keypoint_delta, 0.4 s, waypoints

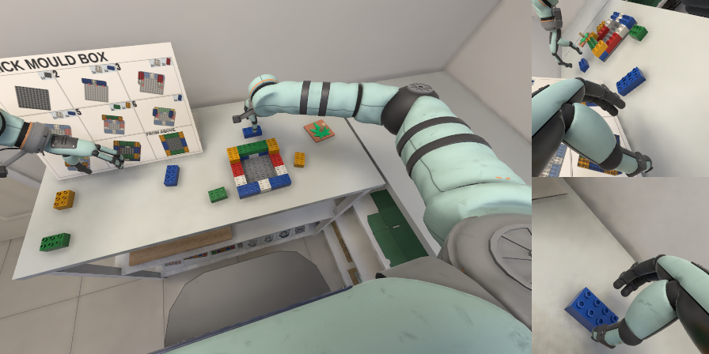R -26 476 469, 0 100 0, -30 0 96, 50, tips 13 8 104, 20 71 105, 5 71 106. L -404 443 265, 0 100 0, -95 0 -30, 62, tips 13 -2 104, 20 -77 105, 6 -77 105. Base. Head -15 53. Camera 529, 4 87 49, 100 -4 0

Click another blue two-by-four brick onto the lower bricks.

R499526501498499505503499494t500505500i500497500m500496500 L500500500496500499504500501t500500500i500500500m500500500 B500500500
